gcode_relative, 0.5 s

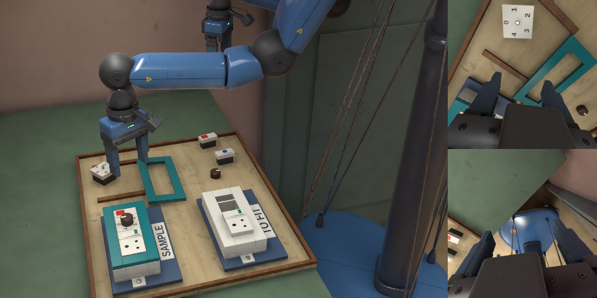R 461 -4 157, 0 0 -100, 0 -100 0, 94. L 510 447 89, 0 0 -100, -45 -89 0, 65. Base. Camera -25 1311 775, 28 -79 -55, -94 -34 0

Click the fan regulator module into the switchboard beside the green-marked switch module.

T2 G91 G1 X74.5 Y-17.1 Z-11.4 A0.0 B-0.1 C7.2 S64.7
